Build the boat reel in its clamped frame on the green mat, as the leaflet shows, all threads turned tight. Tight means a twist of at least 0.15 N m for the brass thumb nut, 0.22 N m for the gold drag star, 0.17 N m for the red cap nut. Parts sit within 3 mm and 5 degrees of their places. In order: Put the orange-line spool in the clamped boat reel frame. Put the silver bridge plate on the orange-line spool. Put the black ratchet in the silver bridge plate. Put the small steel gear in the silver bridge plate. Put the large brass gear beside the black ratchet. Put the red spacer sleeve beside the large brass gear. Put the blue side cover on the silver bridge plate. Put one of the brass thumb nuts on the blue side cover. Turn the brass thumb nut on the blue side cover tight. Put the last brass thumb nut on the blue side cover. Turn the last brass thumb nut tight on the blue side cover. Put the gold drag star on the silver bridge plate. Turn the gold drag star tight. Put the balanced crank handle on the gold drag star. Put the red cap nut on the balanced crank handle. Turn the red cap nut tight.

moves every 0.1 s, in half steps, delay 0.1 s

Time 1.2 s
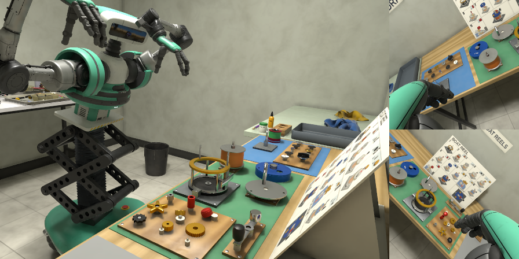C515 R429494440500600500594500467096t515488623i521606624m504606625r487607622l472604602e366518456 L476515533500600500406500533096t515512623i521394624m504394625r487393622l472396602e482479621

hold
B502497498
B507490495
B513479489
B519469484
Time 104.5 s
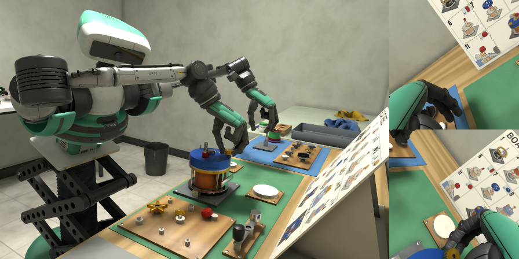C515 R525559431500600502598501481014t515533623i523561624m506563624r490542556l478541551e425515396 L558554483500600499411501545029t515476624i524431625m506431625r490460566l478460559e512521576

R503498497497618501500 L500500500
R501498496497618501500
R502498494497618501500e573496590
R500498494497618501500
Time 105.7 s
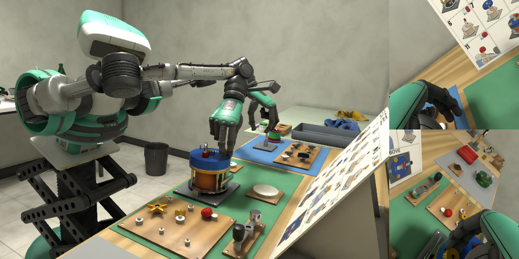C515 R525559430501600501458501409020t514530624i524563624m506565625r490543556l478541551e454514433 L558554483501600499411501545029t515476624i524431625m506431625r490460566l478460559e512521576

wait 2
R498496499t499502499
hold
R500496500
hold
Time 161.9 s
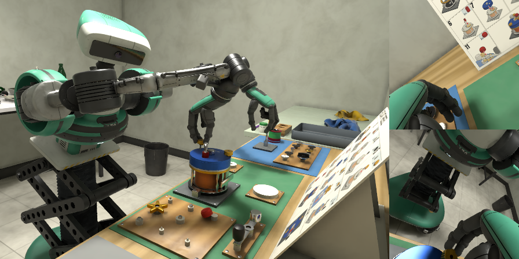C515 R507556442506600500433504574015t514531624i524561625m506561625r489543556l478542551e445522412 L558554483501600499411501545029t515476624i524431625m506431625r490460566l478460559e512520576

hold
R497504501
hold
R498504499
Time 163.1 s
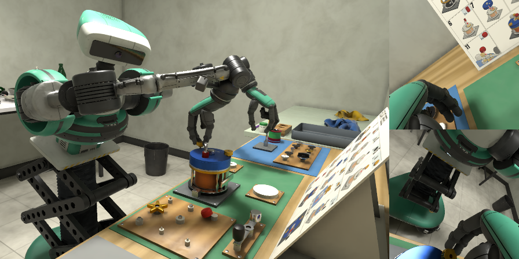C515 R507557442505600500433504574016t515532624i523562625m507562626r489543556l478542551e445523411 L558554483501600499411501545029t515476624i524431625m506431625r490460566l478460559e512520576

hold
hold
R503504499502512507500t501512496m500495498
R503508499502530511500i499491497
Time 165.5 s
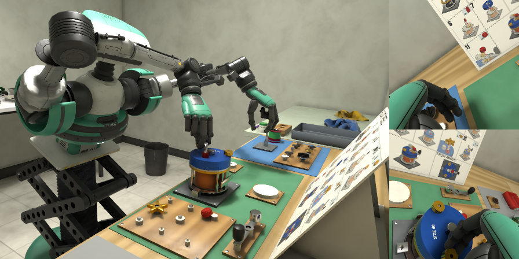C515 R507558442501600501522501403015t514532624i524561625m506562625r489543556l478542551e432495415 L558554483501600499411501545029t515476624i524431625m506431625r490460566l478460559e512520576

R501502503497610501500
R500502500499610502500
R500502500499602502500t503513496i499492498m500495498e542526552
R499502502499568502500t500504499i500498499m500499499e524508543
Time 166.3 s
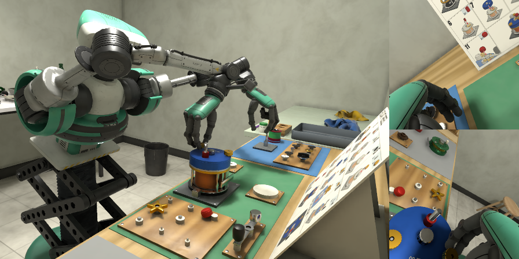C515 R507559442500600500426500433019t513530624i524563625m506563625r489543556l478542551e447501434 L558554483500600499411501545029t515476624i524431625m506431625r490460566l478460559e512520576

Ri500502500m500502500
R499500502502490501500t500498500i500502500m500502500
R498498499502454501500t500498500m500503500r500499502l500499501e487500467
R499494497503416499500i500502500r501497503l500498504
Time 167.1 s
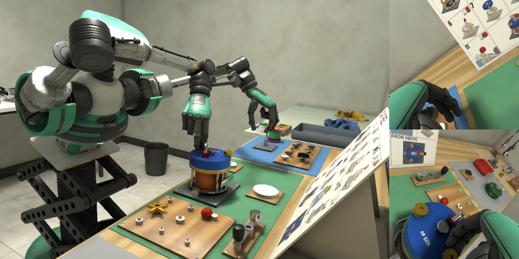C515 R507558442500600501500501400027t515526624i524567625m506568625r490540562l479539556e439497422 L558554483501600499411501545029t515476624i524431625m506431625r490460566l478460559e512520576

R497498501500398500500r500500502l500500502
R497500501500398500500r500500502l500500502e435512428
R497500501500396500500r500500502
R498500499500396500500e435536428
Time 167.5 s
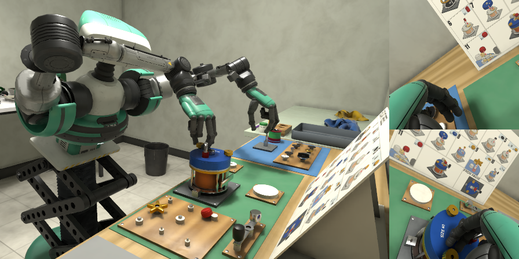C515 R507558443500600501570501429027t515526624i524568626m506568625r490540565l478539559e426498407 L558554483500600499411501545029t515476624i524431625m506431625r490460566l478460559e512521576

R498500499500398500500
R498500499500408500500
R499502497502444501500
hold
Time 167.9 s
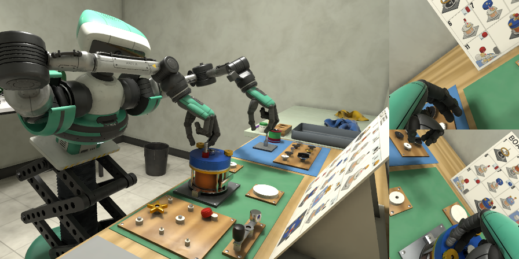C515 R506558442501600500600499492027t515526624i524568626m506568625r490540566l478539559e414507394 L558554483501600499411501545029t515476624i524431625m506431625r490460566l478460559e512520576

hold
hold
R500502500502460501500t500499501i500499500
R500504500501418503500t501504500i500497499m500499500
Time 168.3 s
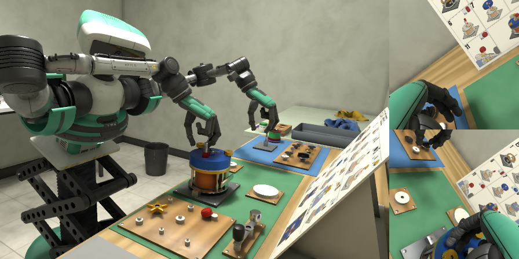C515 R506558443500600501600500499027t515526624i524568626m506568625r490540566l478539559e413509392 L558554483501600499411501545029t515476624i524431625m506431625r490460566l478460559e512520576

R501502496502402501500t501500500i500499499m501500500e509572478
R501500496500398500500t500501500e527588485
R499500497500396500500i500501500
R500502500500394500500
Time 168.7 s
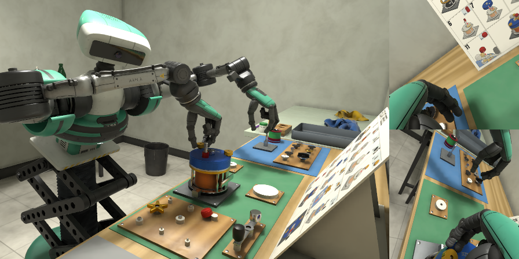C515 R506559442499600500575500566026t515527624i524567625m507568625r490540566l478539559e416523388 L558554483501600499411501545029t515476624i524431625m506431625r490460566l478460559e512520576

R500498500500392500500t500504500i500497500m500496500
R500500500500394500500t500505500e578514547
R500500500502428501500i500497500m500496500
R500500500500478500500t500499500i500497500m500496500
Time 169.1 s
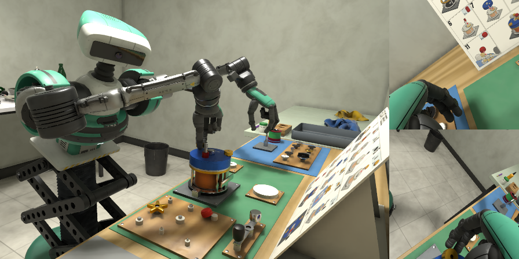C515 R507559442500600501508499600020t515529624i524564625m507564625r490540566l478539559e430531395 L558554483501600499411501545029t515476624i524431625m506431625r490460566l478460559e512521576

R497500501498536499500i500497501
R497500501498584499500t500503499i500501500m499500500e437488459
R498498499500606500500t501518495i499495498m499494497r500500498l501500499
R500498500500610500500t503531488i498488495m499488494r500500497l501500497e430464469
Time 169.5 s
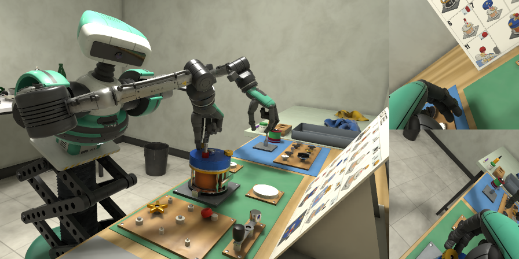C515 R507559442500600500542500591019t515529624i524563625m506563625r490540566l478539559e426531392 L558554483500600499411501545029t515476624i524431625m506431625r490460566l478460559e512521576

R501500503500608500500t505535485i497484494m499484492
R501498503501606498500t505533485r500500497
R501498503501604498500t505533485m499484493r500500497l501500498e482444508
R503498503500604500500m500485493l501501498
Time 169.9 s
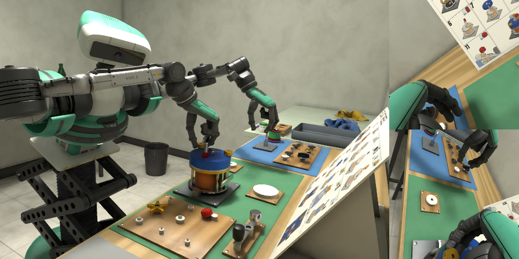C515 R506559442499600501595501532014t515533624i523561624m505561624r490540562l479539556e414522388 L558554483500600499411501545029t515476624i524431625m506431625r490460566l478460559e512521576

R503498503500606500500t504531487m501486494r500500497l500500498
R504498501498610499500t504529488i499487495m501487494l500500498e546442548
R504498501498612499500t503527489i499488496m500488495r500501497l500500498
R504498501497614501500t503525490i499490496m499489495l500501498e571454572
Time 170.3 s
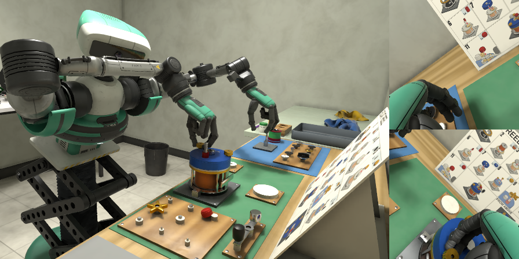C515 R507559442499600502589502454014t514532624i523561624m506562625r490540559l479539554e419510394 L558554483500600499411501545029t515476624i524431625m506431625r490460566l478460559e512520576

R502498501497616501500t503522491i498492497m499490495
R502498501497616501500t504521493i498493498m500490496r499501499l500501499e574480582
R502498501499614502500t504520493m500490496r499501499l500501499e569490582
R500498500499614502500t504523492i499491497m500489495e558488584
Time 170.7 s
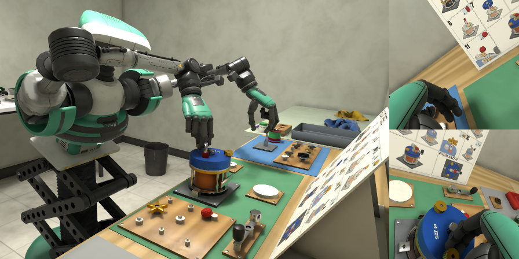C515 R507559442501600502524502403015t513532624i523562625m506562625r490541557l479541552e434503410 L558554483501600499411501545029t515476624i524431625m506431625r490460566l478460559e512520576

R498500499499614504500r500501499l500501499e548484589
R498500499499614504500r500501499e542496580
R498498499499602502500t502515495i499494498m500493497e534506562
R498498499500566500500t500503499i499499500m500498500r500500501e517502539
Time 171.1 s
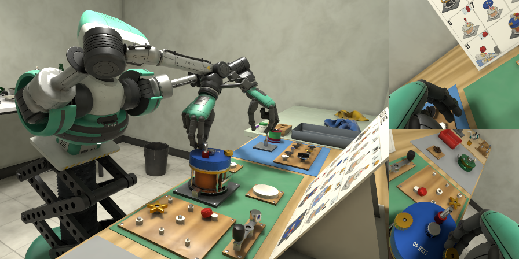C515 R507559442500600501443501418015t514532624i524561625m506562625r490542556l478542551e445501427 L558554483500600499411501545029t515476624i524431625m506431625r490460566l478460559e512520576

R498498499500532500500t500499500i499501500m500501500r500499501l500499501
Rt500499500i500502500m500501500
Rt500499500i500502500m500502500
Rt500498500i500503500m500503500
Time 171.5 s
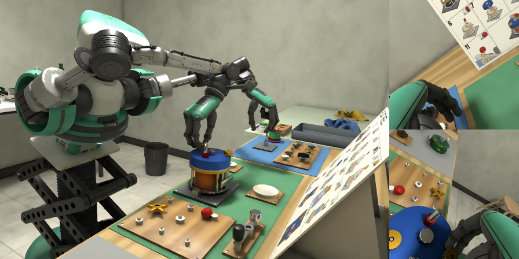C515 R507559442501600501426501433019t514530624i524563625m506564625r490541557l478541552e447502432 L558554483501600499411501545029t515476624i524431625m506431625r490460566l478460559e512520576

Rm500503500
R500498500500486500500t500498500i500501500m500501500
R501498498500446500500t501498500m500501500r500500502l501500501e487494473
R501496498500410500500i500501500r500499504
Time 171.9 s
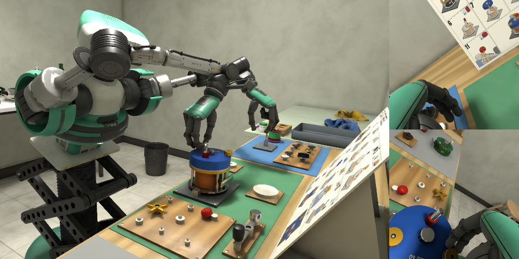C515 R507559442500600501432501426024t514528624i524566625m506566625r490541557l478541552e447502432 L558554483500600499411501545029t515476624i524431625m506431625r490460566l478460559e512520576

R500496500500394500500l501499505
R499498502500392500500l500499504
R499498502501392498500r500500505
R499498502501392498500l500500502
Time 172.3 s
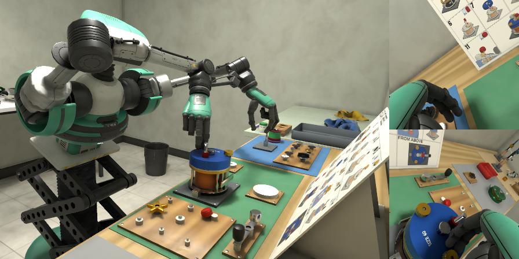C515 R507558442500600501505501400025t514527624i524567625m506567625r490540561l478540556e439498421 L558554483500600499411501545029t515476624i524431625m506431625r490460566l478460559e512520576

R497500501500392500500
R497502501500392500500r500500502l500500502e433520423
R497500501502392501500
R497500501502392501500e436544431
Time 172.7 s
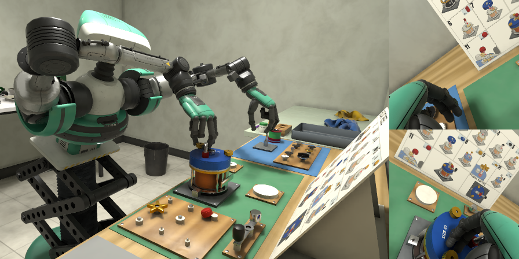C515 R507558442499600501577501436025t514527624i524567625m506567625r490540566l478540558e425499405 L558554483500600499411501545029t515476624i524431625m506431625r490460566l478460559e512520576

R498502499502394501500l501500501
R498502499502394501500
R498500499503398499500l501499501e474558462
R499500497503400499500e497562473
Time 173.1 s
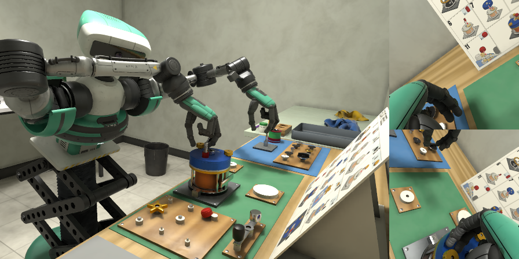C515 R507559442499600500599501511025t514527624i524567625m506567625r490540566l479540559e414511392 L558554483500600499411501545029t515476624i524431625m506431625r490460566l478460559e512521576

R501500498502400501500e523574485
R501502498501398503500
R500500500502394501500
R500502500502392501500t501502500i500499500m500498500e568536528
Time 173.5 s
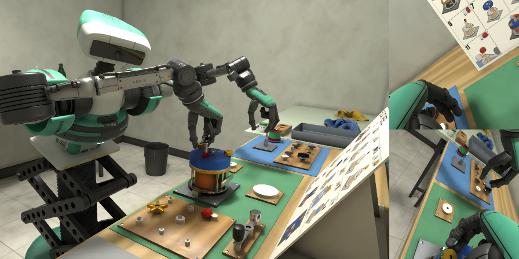C515 R507558442500600500564501576025t514527624i524567625m506567625r490540566l479539560e417524389 L558554483501600499411501545029t515476624i524431625m506431625r490460566l478460559e512520576

R501500498502392501500t501505500i500497500m500496500
R500500500500396500500m500496500e580510554
R499498502500436500500t500504500i500496500m500496500
R499498502499488502500t500499500i500496500m500497500
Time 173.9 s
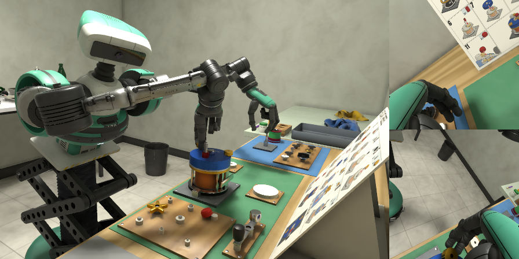C515 R507559442501600501494499600019t516530624i524564625m506563625r490540566l479539560e433530397 L558554483500600499411501545029t515476624i524431625m506431625r490460566l478460559e512521576

R497500501497544501500t500501499i500501500m501500500
R498500499497584501500t501514496i499496499m500496498r500500499l500500499e434490454
R498500499500602500500t503528490i498491496m500490495r500500497l500500497
R499498502501606498500t505535484i498484494m499483492l501500497e424472463
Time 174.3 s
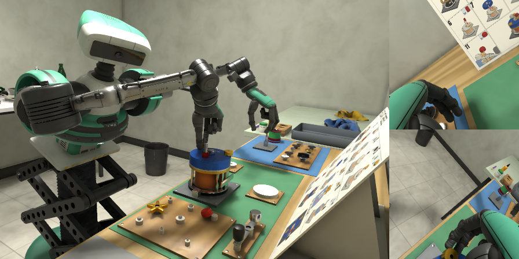C515 R507559442499600500533500595017t515531624i524563625m506562625r490540566l479539559e428529393 L558554483500600499411501545029t515476624i524431625m506431625r490460566l478460559e512520576

R499498504501606498500t505533485r500500497
R499498504501602498500t505533485i497484494r500500497l501501497e450452490
R500498504500600500500
R500498504500602500500t505530487i497486495m499485493r500500497e494442517
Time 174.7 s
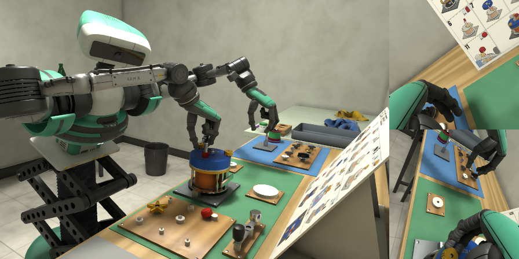C515 R506559442499600501589500545014t514533624i524562624m507561625r490540562l479540555e414522388 L558554483500600499411501545029t515476624i524431625m506431625r490460566l478460559e512521576

R502498505500604500500t505528489i498487496m499487494r500500497l500500498
R503498503501604498500t505526490i499489496m499488495l500500498e531438542
R503498503498606499500t505524491i499490497m499489495r500501497l500500498
R503496503498606499500t505522492i499491497m499490496l500501498e559448563
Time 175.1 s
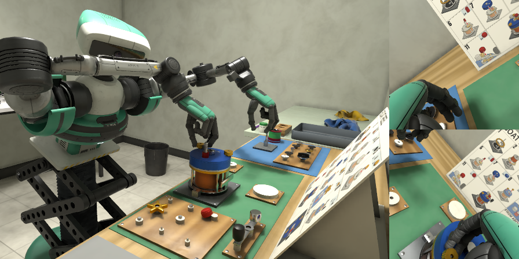C515 R506559442499600503595502470014t514532624i524561625m506561625r490540559l479540553e416510393 L558554483501600499411501545029t515476624i524431625m506431625r490460566l478460559e512520576

R504496501498606499500t505520493i498492497m500491496
R504496501497606501500r499501499e571468578
R504498500497606501500l500501499
R504496500497606501500t505521492r499501499e565492576
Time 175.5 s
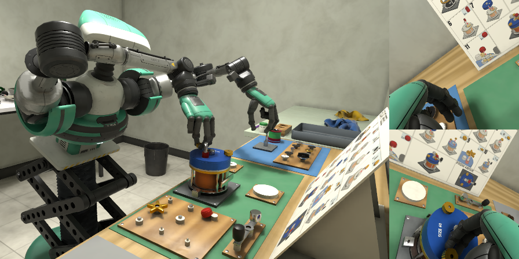C515 R507559442500600503545502411015t515532624i523562625m506561625r490541557l479541551e429501407 L558554483501600499411501545029t515476624i524431625m506431625r490460566l478460559e512520576

R503496499497608501500t505523491i499491497m499490495r500502499
R503498499497608501500t505525491i499490497m499489495e553504574
R503498497497606501500t505526490i498489496m499488495e545500577
R501496496497604501500t505524491i498490496m500490495e535504567
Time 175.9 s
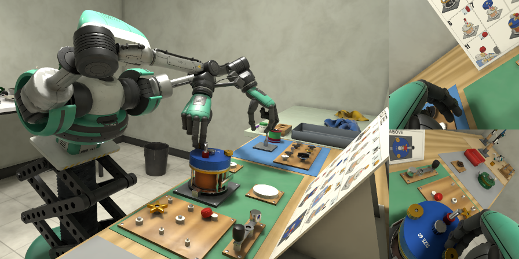C515 R507559442500600502468502405015t515532624i524562625m505561624r490543556l478542551e442501422 L558554483501600499411501545029t515476624i524431625m506431625r490460566l478460559e512520576

R501496496497580501500t502511497i499495499m500495498e525508548
R501496496499546502500t500499500i501500500m501500500e512502530
R500496496500520500500i500501500m500501500
Rt501498500i500502500m500501500
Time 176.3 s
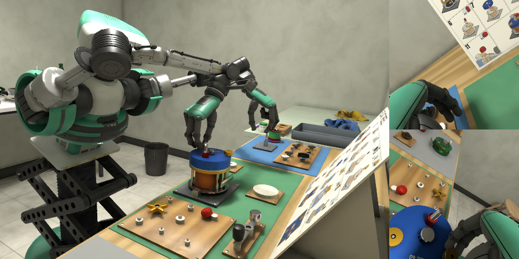C515 R507559442500600501427501432017t514530624i524562625m506562625r490543556l478542551e447502433 L558554483501600499411501545029t515476624i524431625m506431625r490460566l478460559e512520576

Rt501499500i500503500m500502500
Rt501499500i500503500m500503500
Ri500501500
R499498502500468500500t501499499e490498481
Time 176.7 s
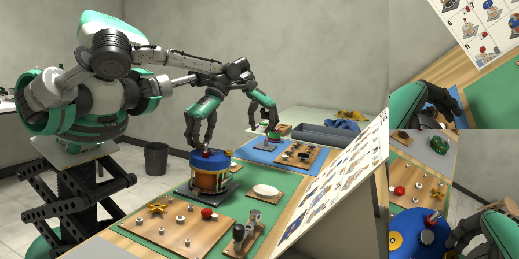C515 R507558441500600501426501433022t514528624i524565625m506565625r490543556l478542551e447501433 L558554483500600499411501545029t515476624i524431625m506431625r490460566l478460559e512520576

R499498502500424500500i500499500
R499498502501398498500t500499500r500499501l500500501
R499498502501392498500i500501500m500501500r500500503l500499501
R499498502500392500500t500499501r500499504l500498505e451492432
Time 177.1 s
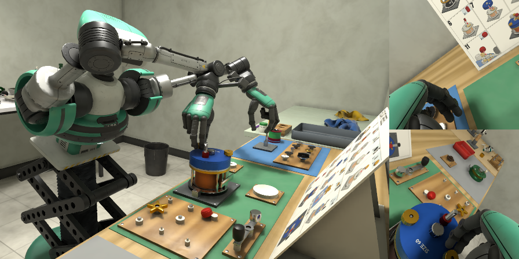C515 R507558442500600501475501403024t515527624i524565625m505566625r490542556l478542551e442498426 L558554483500600499411501545029t515476624i524431625m506431625r490460566l478460559e512520576

R499500502500392500500i500502500m501501500r500498507l501497505
R499500502500392500500l501499506e437502425
R497498501500394500500i500501501r500499505
R497498503502394501500r500500502l500500503e432524425
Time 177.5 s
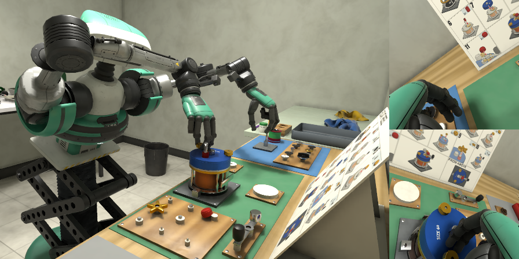C515 R507559442500600501554501416026t515526624i524567625m506567625r490540563l479539557e430497411 L558554483500600499411501545029t515476624i524431625m506431625r490460566l478460559e512520576

R497502501502392501500r500500502
R498502499503392499500e436550431
R498502499503392499500
R498500499502396501500
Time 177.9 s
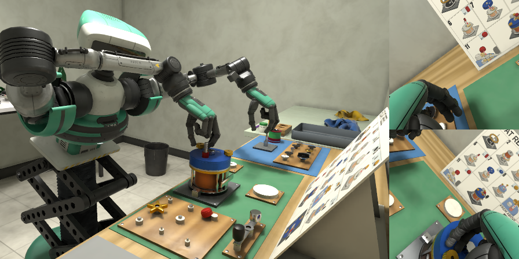C515 R507559442499600501598501481026t515526625i524567626m506567625r490540566l478539559e417505396 L558554483500600499411501545029t515476624i524431625m506431625r490460566l478460559e512520576

R499500497502400501500
R501500498502400501500e509572478
R501502498502398501500
R501502498502396501500
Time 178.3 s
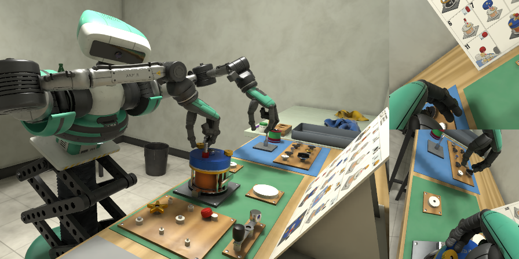C515 R507558442500600500584500555026t515526625i524567626m506567625r490540566l478539559e414519389 L558554483501600499411501545029t515476624i524431625m506431625r490460566l478460559e512520576

R501500498502394501500
R500500500502392501500t500506500i500494500m500495500e574528537
R500500500500390500500
R499498502500412500500i500494500m500495500
